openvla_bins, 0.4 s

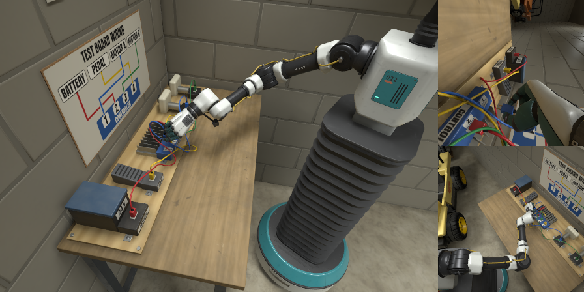R -212 -39 990, -80 34 49, -17 65 -74, 6, tips 15 32 124, 15 61 125, 7 45 62, -10 42 56, -22 42 51. Base. Camera 782, 6 -73 -68

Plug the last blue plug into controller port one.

130 138 144 132 127 130 0 128 128 128 128 128 128 128 128 128 128 128 128 128 128 128 128 128 128
